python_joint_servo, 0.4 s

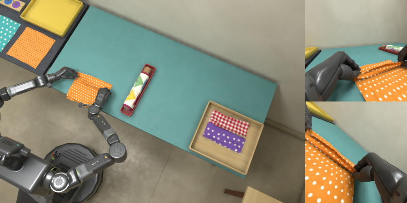R joints 91 39 -98 101 17 -54 84, 645 -112 26, 42 7 -90, 89 14 43, 0, tips 14 39 125, 20 51 126, 4 49 125, -12 47 121, -27 49 109. L joints 71 46 -75 87 54 -8 58, 660 118 36, 29 -71 -65, -90 4 -44, 0, tips 12 -41 124, 21 -50 125, 3 -49 127, -13 -47 122, -28 -49 109. Torso joints 187. Base. Camera 302 -620 1626, 25 11 -96, 43 -90 1
right.servo_j([1.594, 0.672, -1.708, 1.765, 0.303, -0.941, 1.464])
right.gripper.move(0.000)
right.move_thumb(0.014, 0.039, 0.125)
right.move_index(0.020, 0.051, 0.126)
right.move_middle(0.004, 0.049, 0.125)
right.move_ring(-0.012, 0.047, 0.121)
right.move_little(-0.027, 0.049, 0.109)
left.servo_j([1.240, 0.807, -1.315, 1.522, 0.936, -0.135, 1.011])
left.gripper.move(0.000)
left.move_thumb(0.012, -0.041, 0.124)
left.move_index(0.021, -0.050, 0.125)
left.move_middle(0.003, -0.049, 0.127)
left.move_ring(-0.013, -0.047, 0.122)
left.move_little(-0.028, -0.049, 0.109)
torso.move(0.187)
base.move(0.000, 0.000, 0.000)

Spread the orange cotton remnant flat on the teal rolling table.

right.servo_j([1.616, 0.665, -1.713, 1.758, 0.377, -0.946, 1.426])
right.move_thumb(0.016, 0.055, 0.120)
right.move_index(0.020, 0.042, 0.122)
right.move_middle(0.004, 0.045, 0.124)
right.move_little(-0.028, 0.049, 0.109)
left.servo_j([1.218, 0.833, -1.274, 1.591, 0.919, -0.229, 1.039])
left.move_thumb(0.016, -0.055, 0.120)
left.move_index(0.020, -0.041, 0.122)
left.move_middle(0.004, -0.043, 0.124)
